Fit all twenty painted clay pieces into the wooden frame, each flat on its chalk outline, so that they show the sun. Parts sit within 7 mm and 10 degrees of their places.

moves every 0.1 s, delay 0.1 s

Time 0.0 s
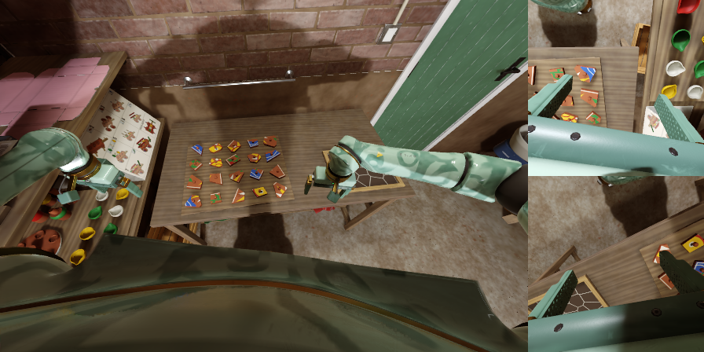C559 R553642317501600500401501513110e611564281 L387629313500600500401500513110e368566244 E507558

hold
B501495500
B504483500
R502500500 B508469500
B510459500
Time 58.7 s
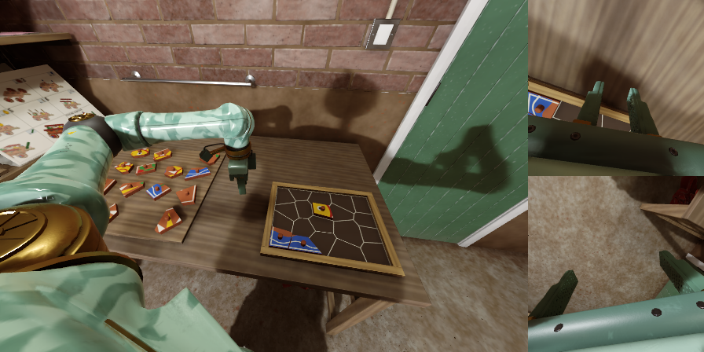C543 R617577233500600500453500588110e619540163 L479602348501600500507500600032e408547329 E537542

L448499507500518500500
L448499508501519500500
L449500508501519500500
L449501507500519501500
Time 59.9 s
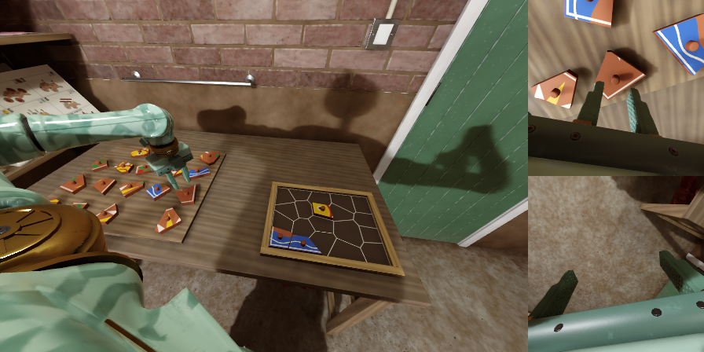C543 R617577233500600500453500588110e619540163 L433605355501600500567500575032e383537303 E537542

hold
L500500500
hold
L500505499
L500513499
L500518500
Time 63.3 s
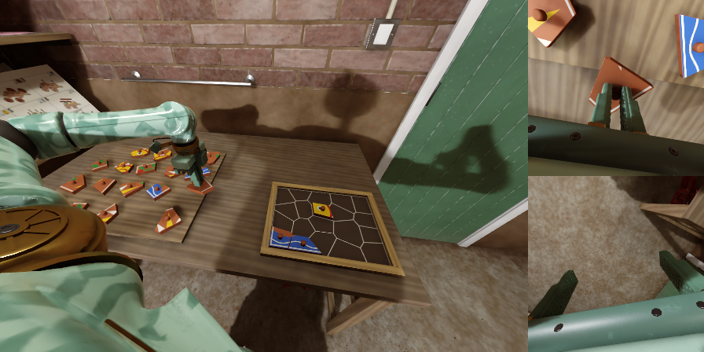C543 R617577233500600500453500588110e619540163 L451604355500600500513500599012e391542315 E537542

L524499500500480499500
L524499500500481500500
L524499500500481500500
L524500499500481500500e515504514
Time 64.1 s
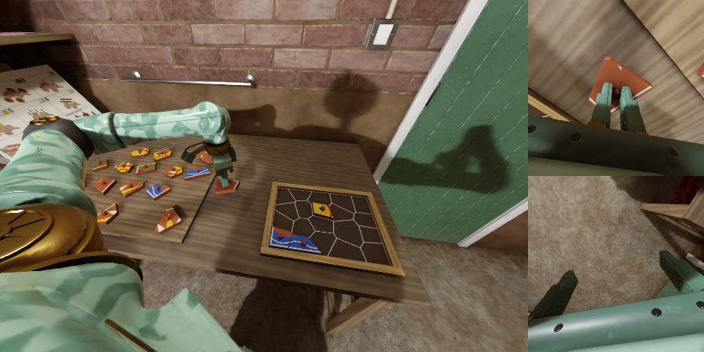C543 R617577233500600500453500588110e619540163 L472604355500600501456499590012e405547327 E537542

L524499499500481500500
L524499499500481500500
L523499499500481500500
L523499499500481499500
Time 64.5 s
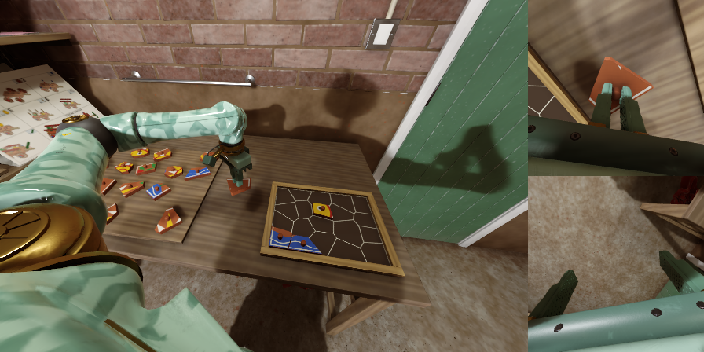C543 R617577233500600500453500588110e619540163 L482604354500600501431499573012e414548332 E537542

L524500500500481499500
L524499500500481500500
L524499500500481500500
L524499499500481499500
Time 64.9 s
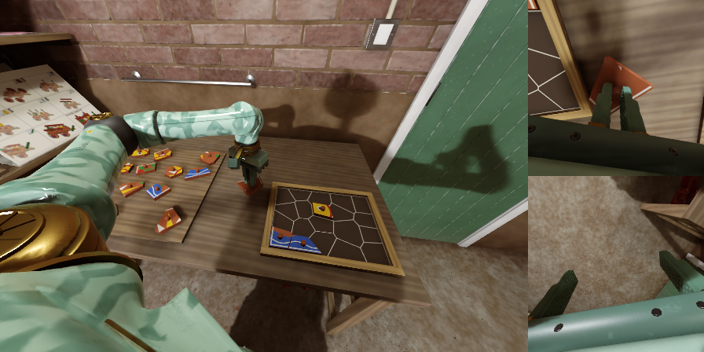C543 R617577233500600500453500588110e619540163 L493604354500600500413499550012e423549337 E537542

L524499499500481499500
L524499499500481500500
L524500499500481500500
L524501500500480500500
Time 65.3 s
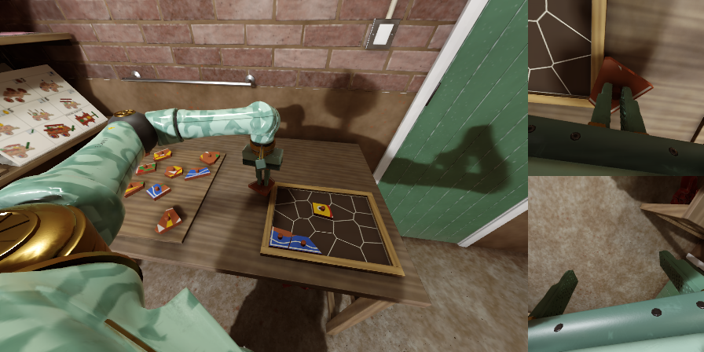C543 R617577233500600500453500588110e619540163 L503604354500600500403500523012e433548339 E537542

L523502500500480500500
L522504500500481499500
L522505500500481499500
L519508500500481500500
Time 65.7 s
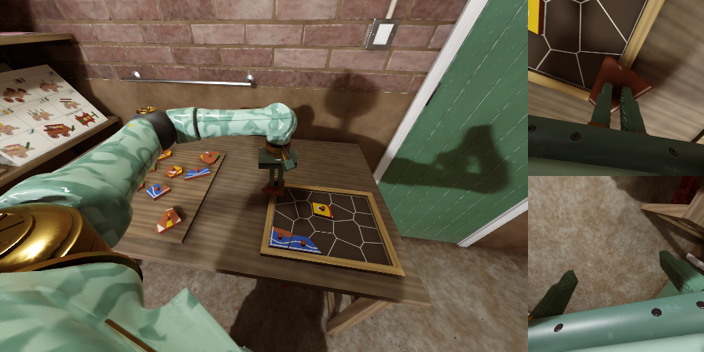C543 R617577233500600500453500588110e619540163 L513606354500600500400500493012e443548341 E537542

L515509500501481500500
L509510499501481499500
L504509499500482499500
L502506500500485500500
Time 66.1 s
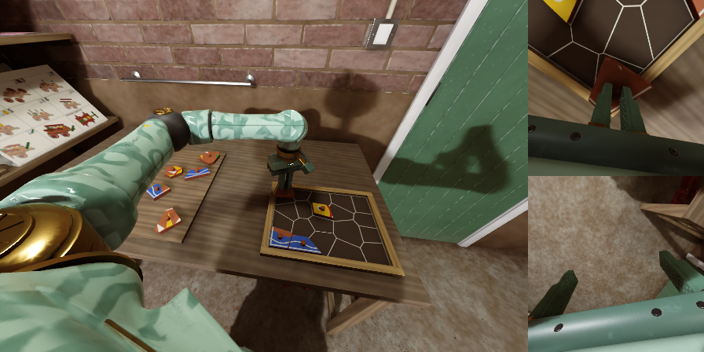C543 R617577233500600500453500588110e619540163 L519610354500600500406500465012e447549341 E537542

L501504500500489500500
L500502499500494500500
L499501499
hold
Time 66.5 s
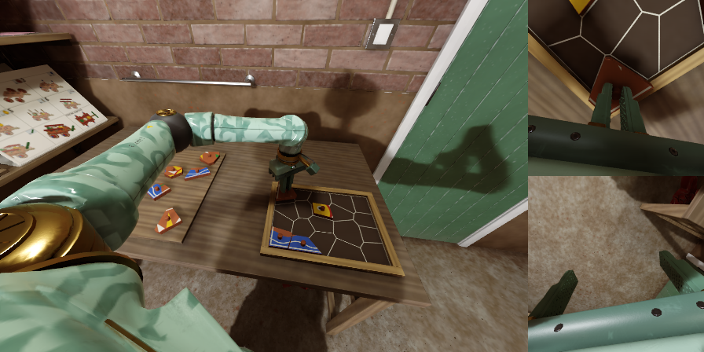C543 R617577233500600500453500588110e619540163 L520612354500600500412500452012e448549341 E537542

L500499500500500500500
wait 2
L499500500
L499501500
L499502501
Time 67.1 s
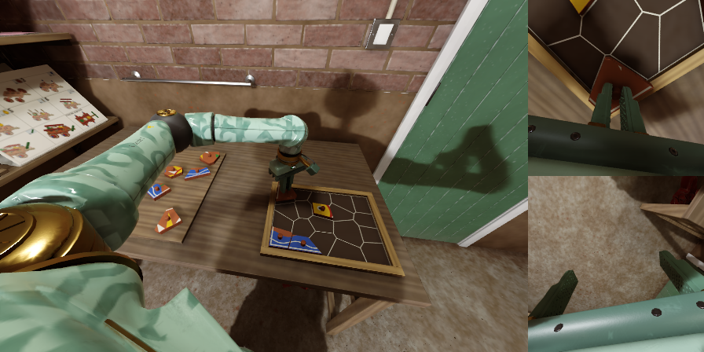C543 R617577233500600500453500588110e619540163 L520612354500600500412500452012e448550341 E537542

L500502501
L500503501
L500504500
L500504499
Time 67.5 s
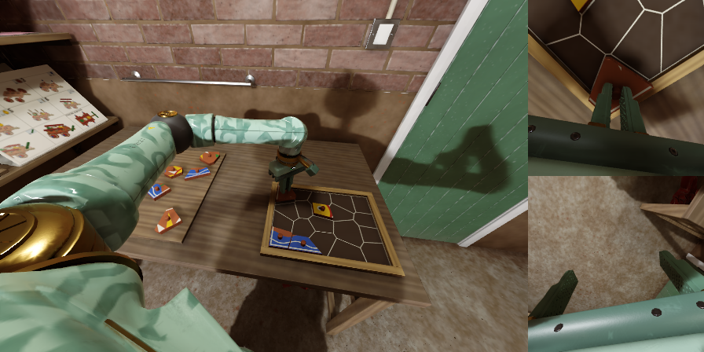C543 R617577233500600500453500588110e619540163 L520614355500600500412500452012e448550341 E537542

L499504499
L499505500
L499505501
L499503501
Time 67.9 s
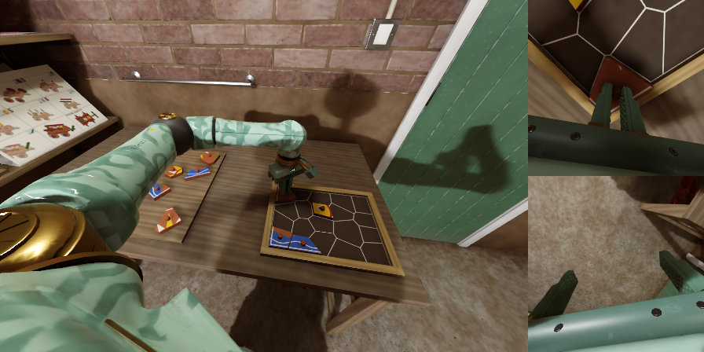C543 R617577233500600500453500588110e619540163 L519616355500600500412500452012e448552341 E537542

L499502501
L499502500
L500499500
hold
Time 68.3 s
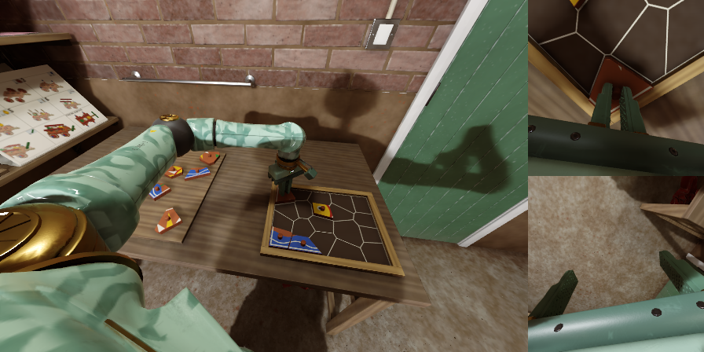C543 R617577233500600500453500588110e619540163 L519617355500600500412500452012e448552341 E537542

hold
L499499499
hold
hold
L500499500500500500520
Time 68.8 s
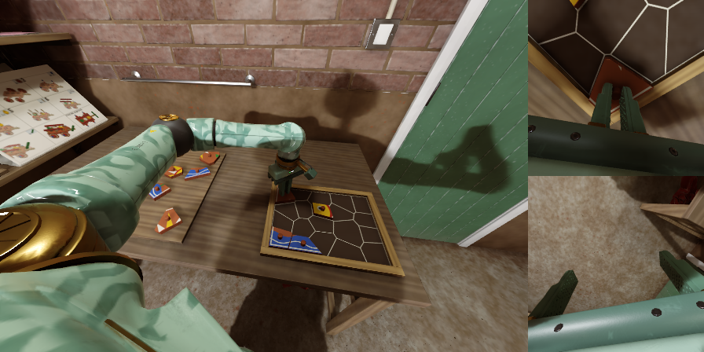C543 R617577233500600500453500588110e619540163 L519617355500600500412500452012e448552341 E537542

hold
hold
hold
hold
L499493499
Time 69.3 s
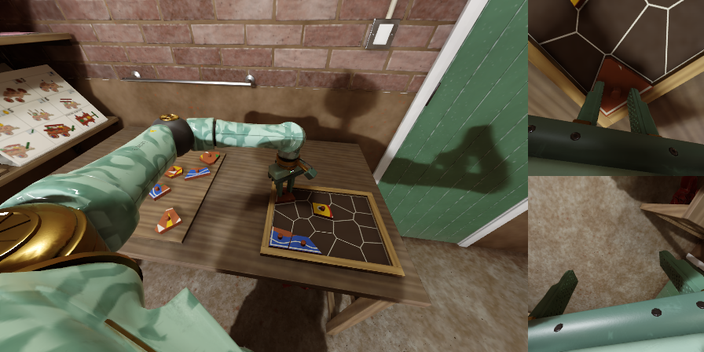C543 R617577233500600500453500588110e619540163 L519617355500600500412500452032e448552341 E537542

L499483499
L492473500500503500500
L482468500500507500500
L467473501500512500500
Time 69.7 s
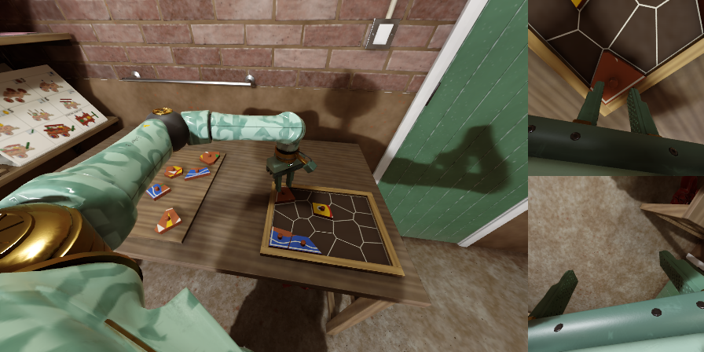C543 R617577233500600500453500588110e619540163 L516607355500600501410500457032e443547341 E537542

L453483501500516500500
L445492501499518500500
L443497501499518500500
L443500501500518501500
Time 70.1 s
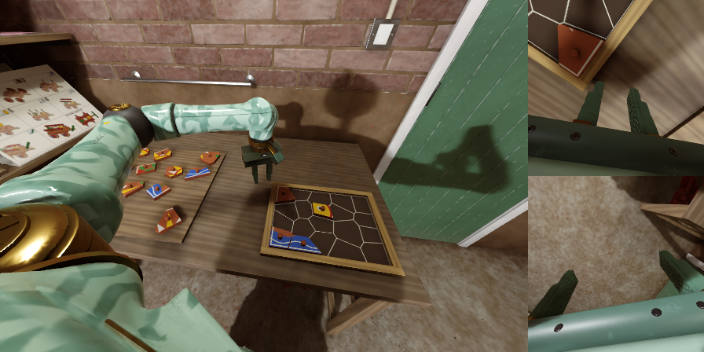C543 R617577233500600500453500588110e619540163 L494602356501600500402501480032e423545337 E537542

L443500502500519501500
L443500502500519501500
L443500502500518501500
L443500502500518501500
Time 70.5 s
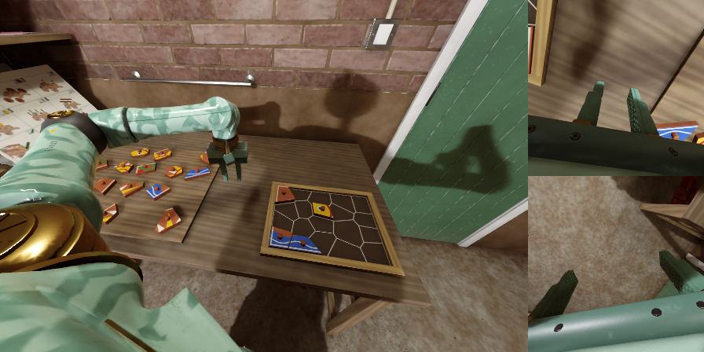C543 R617577233500600500453500588110e619540163 L469602357500600500400500508032e403544326 E537542

L443500502500518500500
L444500501500518500500
L444500501500518501500
L444500502500519501500
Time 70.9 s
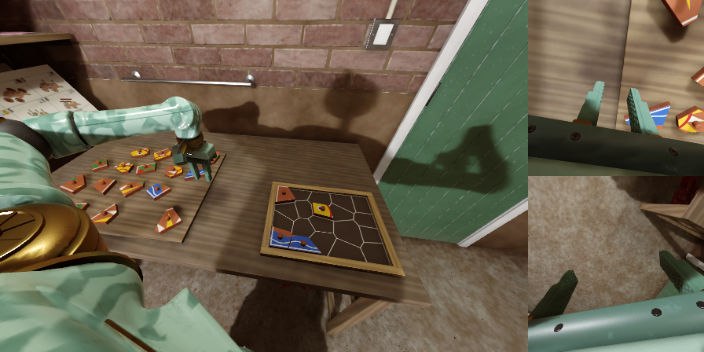C543 R617577233500600500453500588110e620540163 L445602358500600500406500535032e388541312 E537542

L444500502500519500500
L444500502500518500500e482497471
L444500502501518501500e485500473
L448501501501519501500
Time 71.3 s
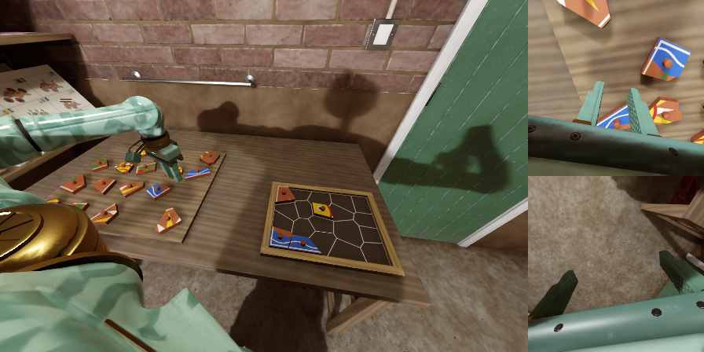C543 R617577233500600500453500588110e620540163 L421602360500600500419500559032e380540299 E537542

L454503501500519501500
L466506501500516501500
L479507501500512500500
L490505500500507500500
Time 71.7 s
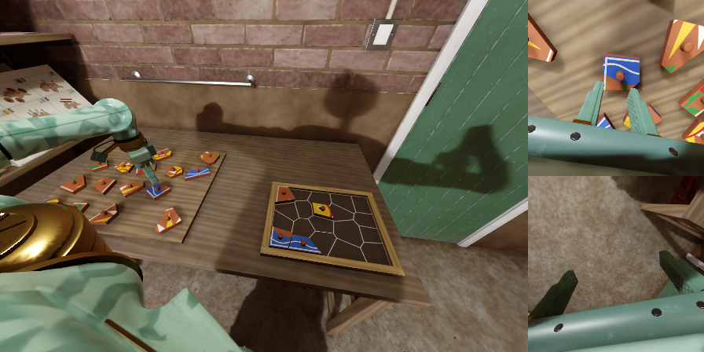C543 R617577233500600500453500588110e620540163 L405604360500600500436501577032e378540293 E537542

L496502500
L499500500501501501500
hold
L501499500500500500500
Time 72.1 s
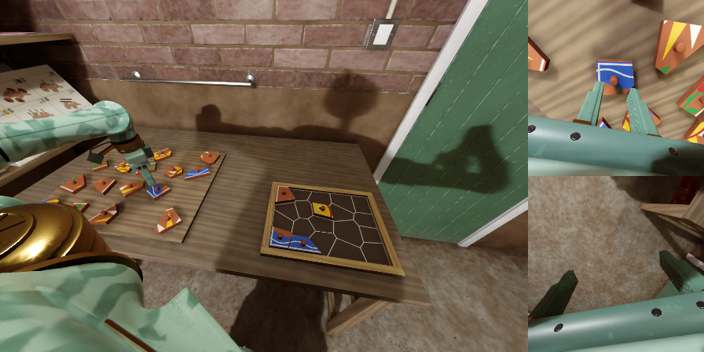C543 R617577233500600500453500588110e619540163 L404605361500600500438500578032e377540293 E537542

hold
hold
L501506499
L502514499
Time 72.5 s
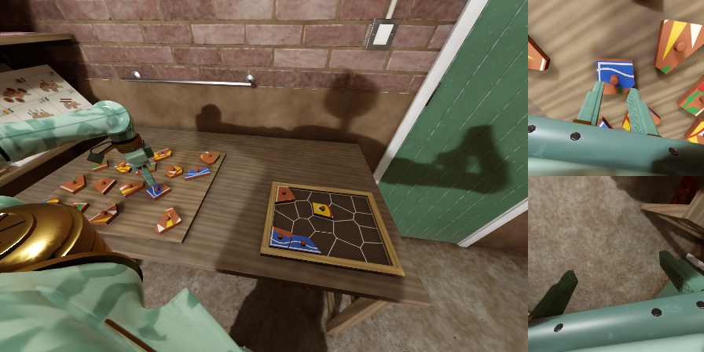C543 R617577233500600500453500588110e619540163 L405606361500600500438500578032e378540293 E537542

L502518500
L501518501
L500515500e501505503
L499512499
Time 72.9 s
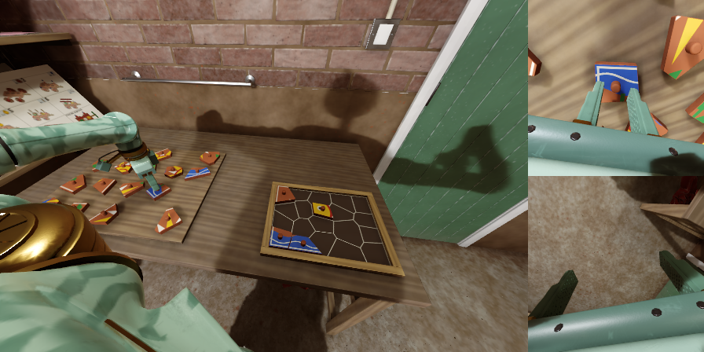C543 R617577233500600500453500588110e619540163 L405614361500600500438500578032e378541295 E537542

L500507499
L500504500
L500502500
hold
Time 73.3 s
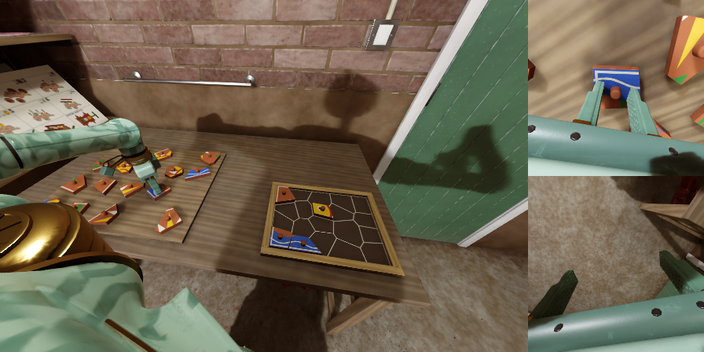C543 R617577233500600500453500588110e619540163 L405616361500600500438500578032e378542295 E537542

hold
L500499500500500500468
hold
hold
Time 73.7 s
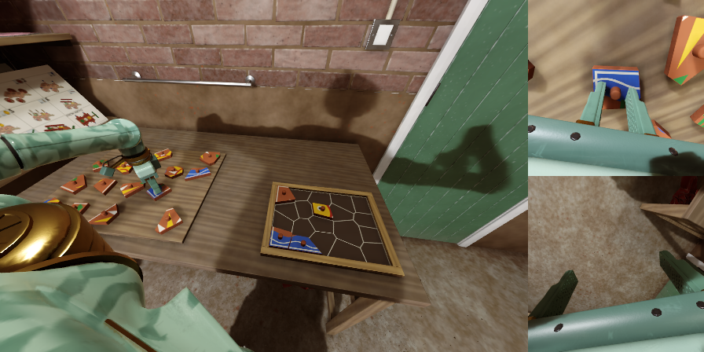C543 R617577233500600500453500588110e620540163 L405616361500600500438500578012e378542295 E537542

hold
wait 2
L500490499
L503480498
L513474495500499500500
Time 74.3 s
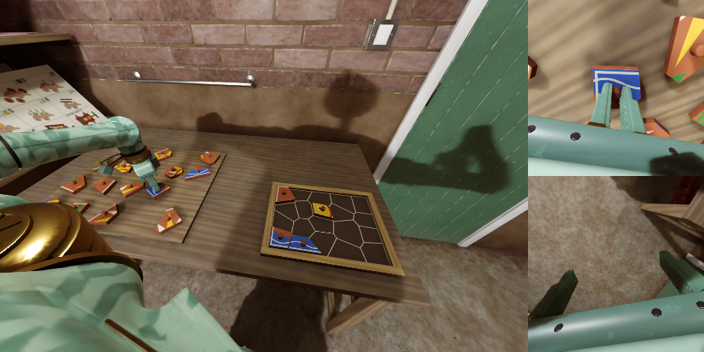C543 R617577233500600500453500588110e620540163 L406612360500600500438500578012e378541294 E537542

L526474491500498500500
L539481487500497500500e502499504
L549489484499496500500e505500511
L553495483499496499500e507501515
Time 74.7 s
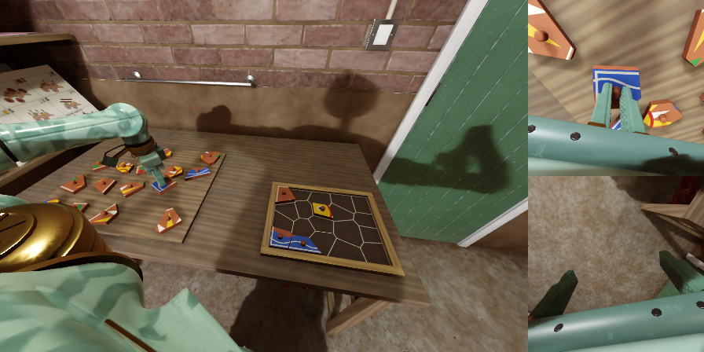C543 R617577233500600500453500588110e620540163 L421604355499600501434499575012e379540296 E537542

L554499482499496499500
L554500482499496500500
L554500482500496500500
L554500482500496499500
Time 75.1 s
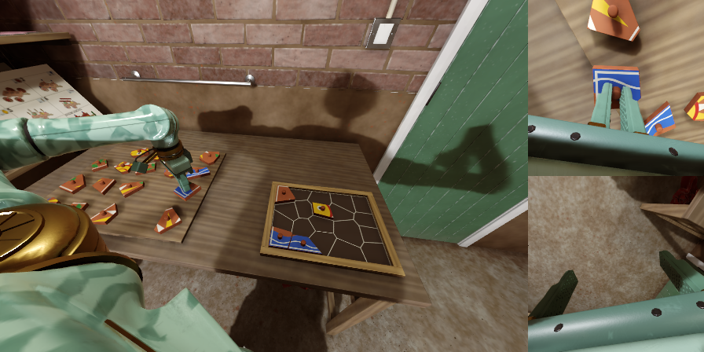C543 R617576232500600500453500588110e619539163 L444603347499600500430499571012e384540306 E537542

L554500482499495499500
L554500482499495500500
L554499482500496500500e534507536
L553499482500496499500
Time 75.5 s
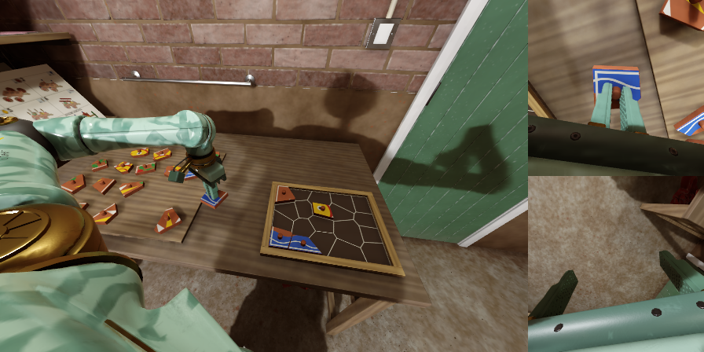C543 R617576233500600500453500588110e619539163 L468604339499600500425499566012e397544321 E537542

L553499483500496499500
L553500483500495500500
L553500483500495500500
L553499482500496499500
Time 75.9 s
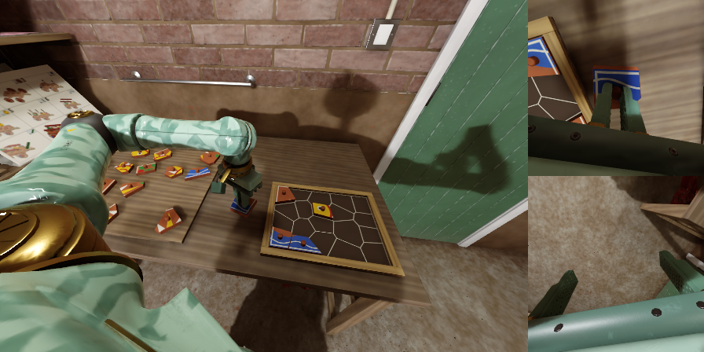C543 R617577233500600500453500588110e619540163 L491604331499600500421499561012e418547335 E537542

L553499482500496499500
L553499482500496499500
L553499483500496499500
L553500483500495499500
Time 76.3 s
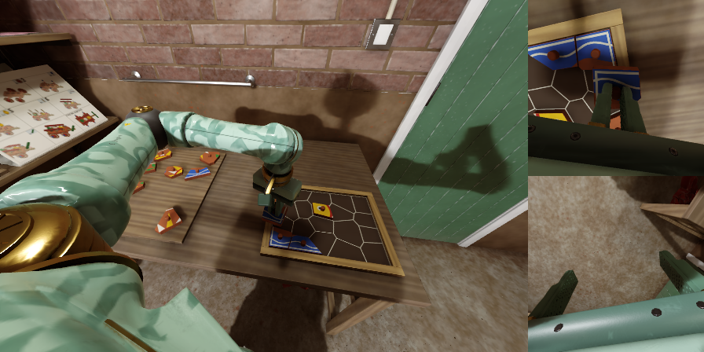C543 R617577233500600500453500588110e619540163 L514604323499600500417499556012e443547341 E537542

L553499483500495499500
L553499482500496500500
L553499483500496499500
L554499483500495499500
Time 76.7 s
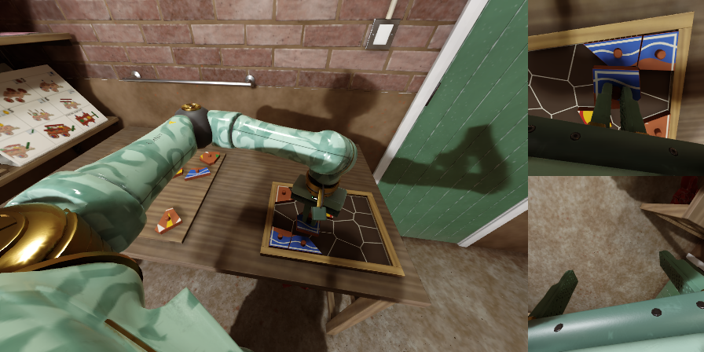C543 R617577233500600500453500588110e619540163 L537604315499600500414499551012e468546339 E537542

L553500483500495499500
L553500483500496499500
L553501484500496499500
L548503486500496499500
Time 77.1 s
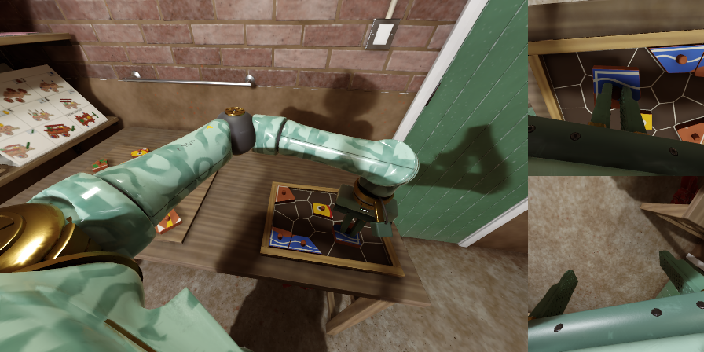C543 R617577233500600500453500588110e619540163 L560604307499600500411499545012e491545330 E537542

L540507488500496498500
L530511491500495498500
L521513495500495499500
L512512498500496499500
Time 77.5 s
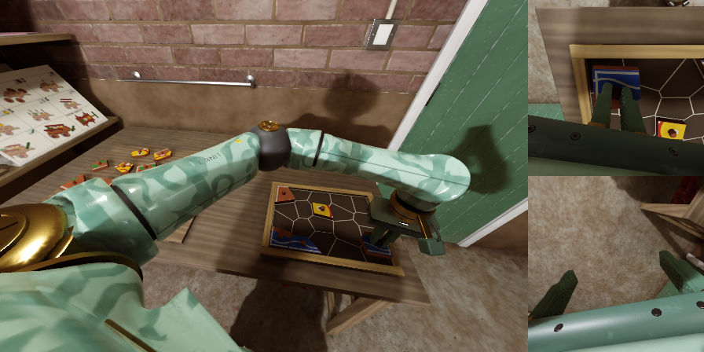C543 R617577233500600500453500588110e619540163 L574609302499600500408499539012e504548320 E537542

L505511500
L501507501500499500500
L500503501
L499501500
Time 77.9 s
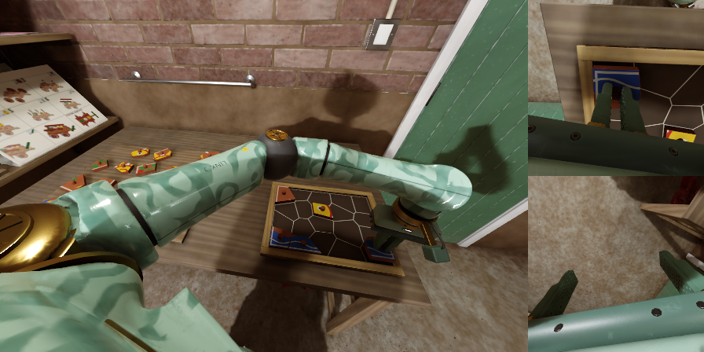C543 R617577233500600500453500588110e619540163 L576612302500600500407500537012e505550318 E537542

L499500500
hold
hold
L500500500
L500501500
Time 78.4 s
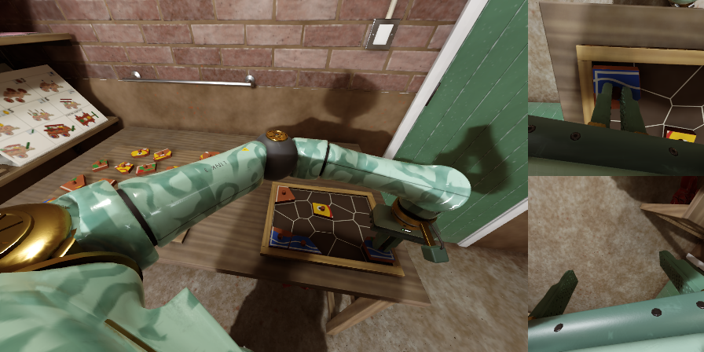C543 R617577233500600500453500588110e619540163 L576612302500600500407500537012e505550319 E537542

L501503500
L501504500
L500505500
L499505500
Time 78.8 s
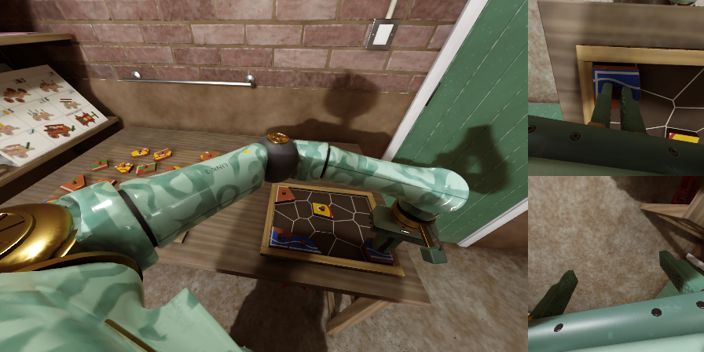C543 R617577233500600500453500588110e619540163 L576614302500600500407500537012e505552318 E537542

L499504499
L500504499
L501504499
L500503499
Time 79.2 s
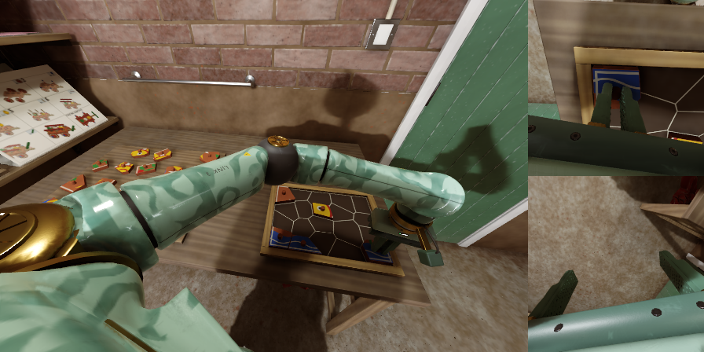C543 R617577233500600500453500588110e619540163 L576616302500600500407500537012e505553318 E537542

L500502499
L499502499
L499502500
L500499500
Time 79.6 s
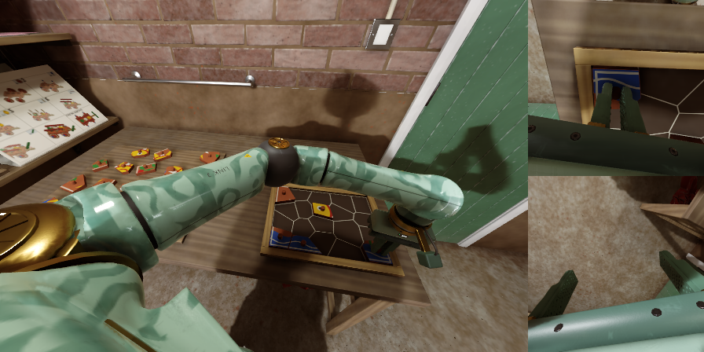C543 R617577233500600500453500588110e619540163 L576617302500600500407500537012e505553318 E537542

hold
hold
L499499499
hold
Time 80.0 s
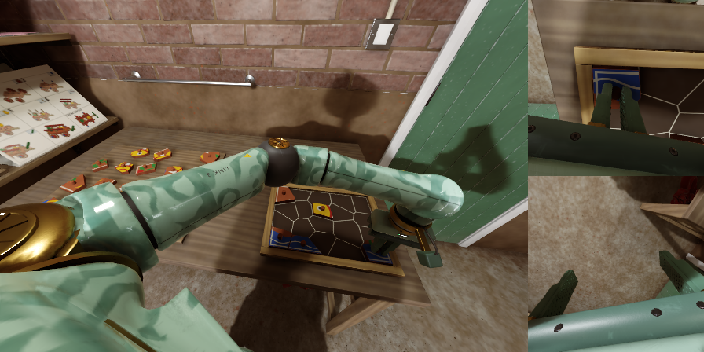C543 R617577233500600500453500588110e619540163 L576617302500600500407500537012e505553317 E537542

hold
L500500500500500500519
hold
hold
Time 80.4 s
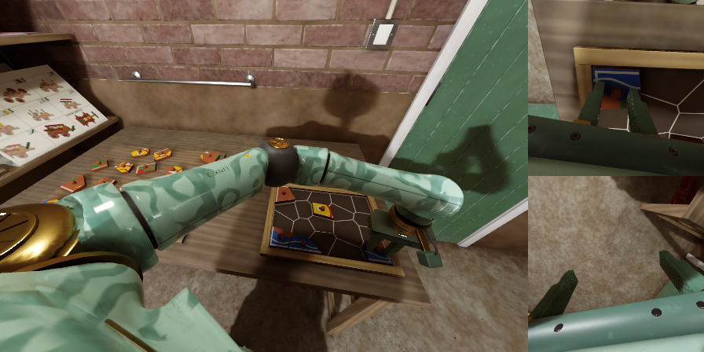C543 R617577233500600500453500588110e619540163 L576617302500600500407500537031e505553317 E537542

L499499499
L499498499
L499490500
L498481500
L490472502
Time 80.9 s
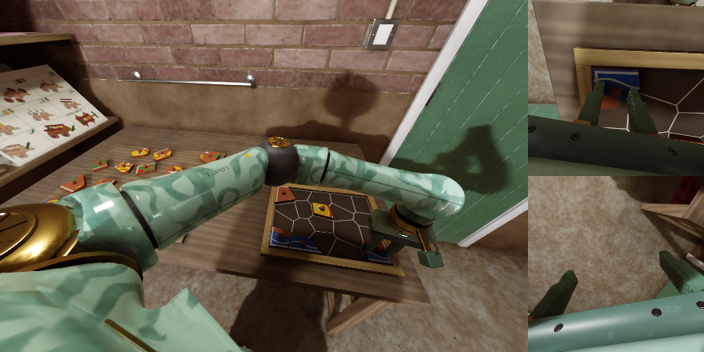C543 R617577233500600500453500588110e619540163 L576614302500600500407500537031e505551318 E537542

L480468505
L466474510500499500500
L454484513
L447493515
